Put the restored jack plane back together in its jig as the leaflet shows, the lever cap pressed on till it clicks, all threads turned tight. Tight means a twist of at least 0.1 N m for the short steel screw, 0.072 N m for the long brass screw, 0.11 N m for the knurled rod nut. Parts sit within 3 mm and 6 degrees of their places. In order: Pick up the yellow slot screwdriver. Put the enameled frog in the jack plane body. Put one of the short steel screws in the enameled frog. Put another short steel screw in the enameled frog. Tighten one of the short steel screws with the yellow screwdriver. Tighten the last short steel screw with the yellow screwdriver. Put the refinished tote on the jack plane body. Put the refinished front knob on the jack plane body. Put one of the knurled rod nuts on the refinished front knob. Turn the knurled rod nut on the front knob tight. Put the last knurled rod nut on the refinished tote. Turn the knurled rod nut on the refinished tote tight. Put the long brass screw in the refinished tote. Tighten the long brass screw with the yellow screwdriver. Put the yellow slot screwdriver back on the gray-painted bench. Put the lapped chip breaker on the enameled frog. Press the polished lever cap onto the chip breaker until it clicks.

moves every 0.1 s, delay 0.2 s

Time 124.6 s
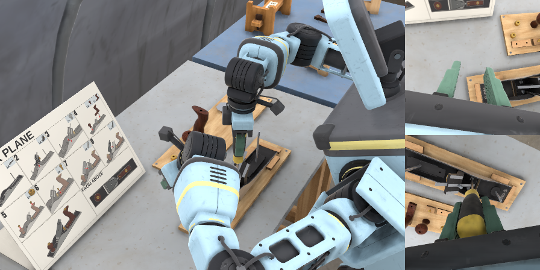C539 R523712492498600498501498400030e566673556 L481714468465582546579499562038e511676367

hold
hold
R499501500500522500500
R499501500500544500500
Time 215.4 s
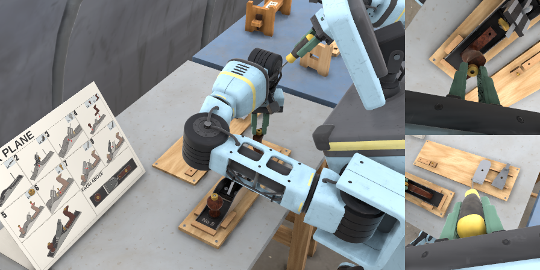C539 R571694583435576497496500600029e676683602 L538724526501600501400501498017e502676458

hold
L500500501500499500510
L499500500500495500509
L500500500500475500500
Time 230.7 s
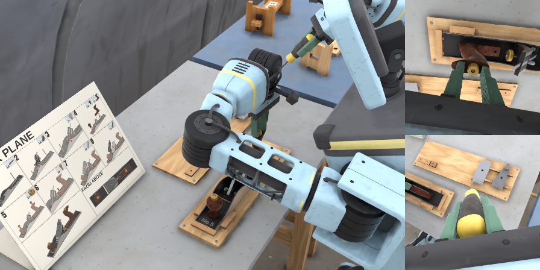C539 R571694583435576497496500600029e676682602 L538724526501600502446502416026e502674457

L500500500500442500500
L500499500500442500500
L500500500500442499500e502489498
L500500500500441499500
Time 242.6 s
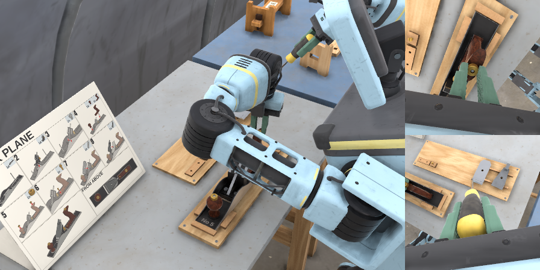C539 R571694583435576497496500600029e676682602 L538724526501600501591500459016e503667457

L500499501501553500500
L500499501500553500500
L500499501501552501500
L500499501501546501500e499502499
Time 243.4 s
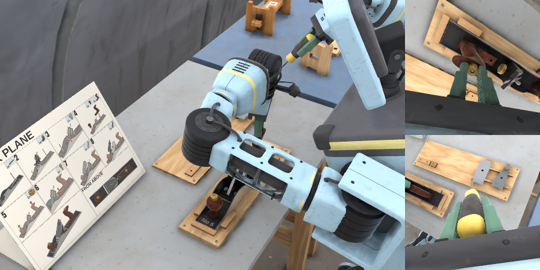C539 R571694583435576497496500600029e676682602 L538724526501600501469501405016e502673457

hold
hold
L500499501500508500500
L500499501500514500500
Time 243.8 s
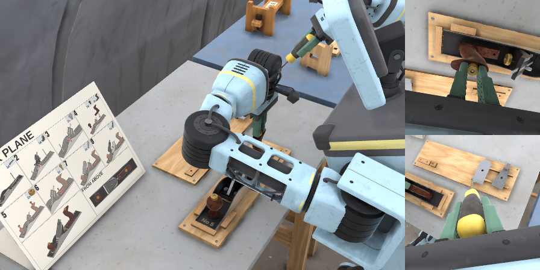C539 R571694583435576497496500600029e676682602 L538724526501600501445502416016e502674457

L500499501501510500500
hold
hold
L500499501500507500500
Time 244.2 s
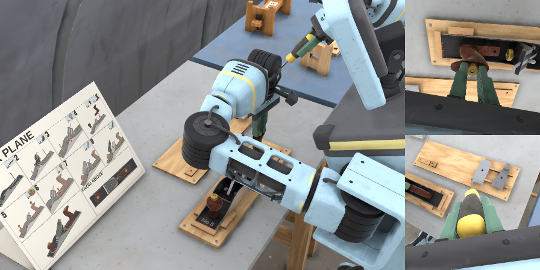C539 R571694583435576497496500600029e676682602 L538724526501600501434502425016e502675458

L500499501500514500500
L500499501501510500500
hold
hold
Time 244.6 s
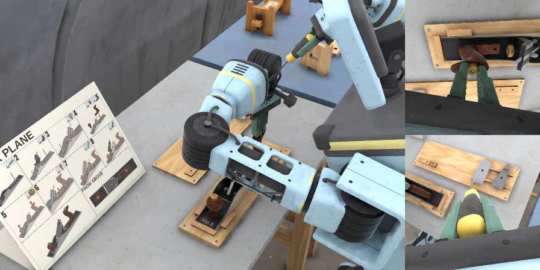C539 R571694583435576497496500600029e676682602 L538724526501600501425502434016e502676458

L500499501500508500500
L500499501500514501500
L500499501500510501500
hold
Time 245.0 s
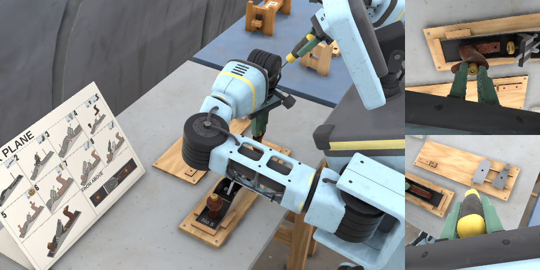C539 R571694583435576497496500600029e676682602 L538724526501600501419502441016e502676458

hold
L500499501501507500500
L500499501501514500500
L500499501500510500500
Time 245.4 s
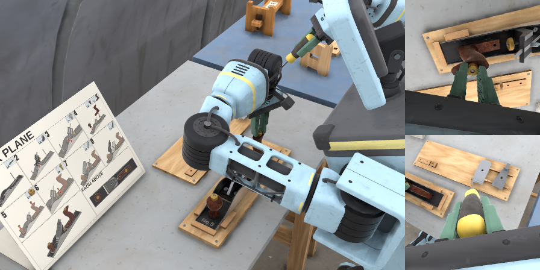C539 R571694583435576497496500600029e676682602 L538724526500600501415501447016e502676458

hold
hold
L500499501501500500510
hold
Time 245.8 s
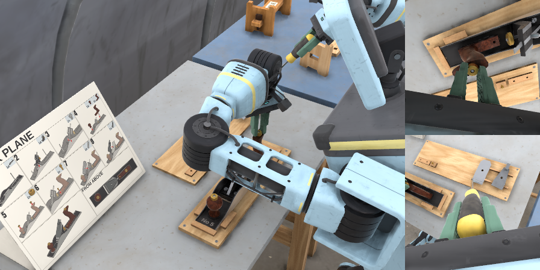C539 R571694583435576497496500600029e676682602 L538724526501600501409501458016e502677458

hold
hold
L500500499500496500500
L500500499500475500500e501494500
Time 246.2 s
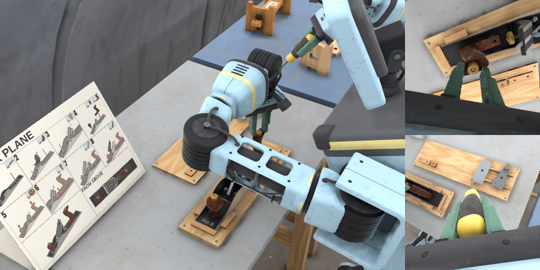C539 R571694583435576497496500600029e676682602 L538724526501600502409501458026e502677458

L500500500499453500500
L500500500499443499500
L500500500500441499500
L500500500500442500500e501490498
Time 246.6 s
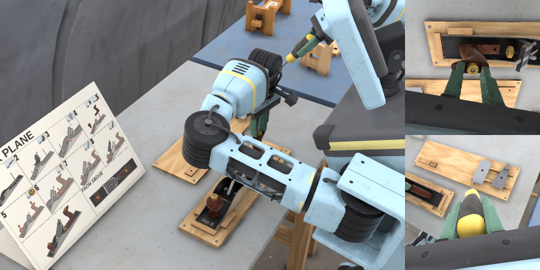C539 R571694583435576497496500600029e676683602 L538724526500600501439501421026e502675458

L500500499500441500500
L501500500500441499500
L500501500500441499500
L500500500499441500500e502489499
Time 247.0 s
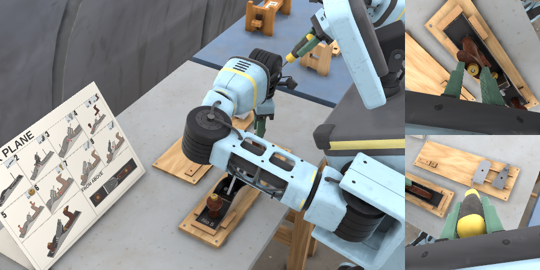C539 R571694583435576497496500600029e676682602 L538724526500600502523502403026e502671457

L500500500499441500500
L500500500500441500500
L500501499500442500500
L500499499500441500500e503488498
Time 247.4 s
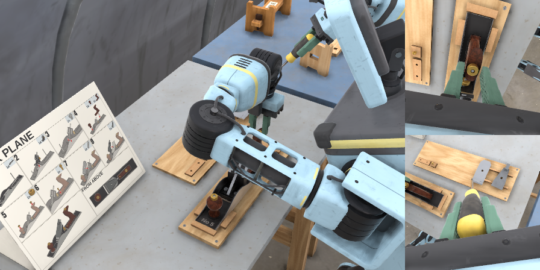C539 R571694583435576497496500600029e676682602 L538724526501600501590500457026e503667457

L500500500500441499500
L500500500500441500500
L499499500499441500500e505485499
L500501500499441499500
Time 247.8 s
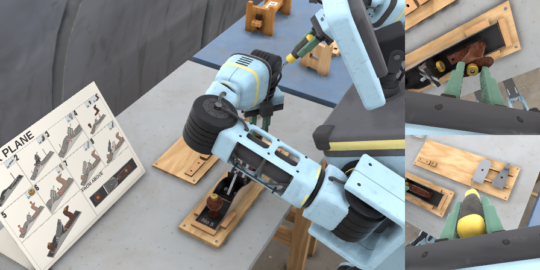C539 R571694583435576497496500600029e676683602 L538724526501600502590498544026e504664456

L500500500500441500500
L500500500500441500500
L500500500499441500500e508484500
L500500500499441500500
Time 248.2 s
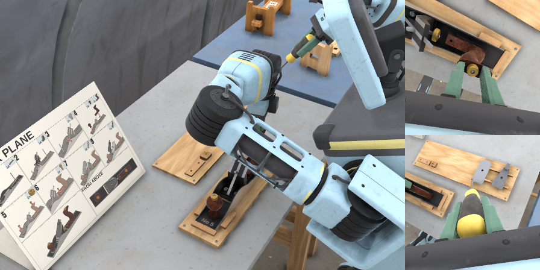C539 R571694583435576497496500600029e676682602 L538724526501600502522498598026e506658456

L500500500500446500500
L500500499500467500500
L500500499500488500500
L500500500500498500500
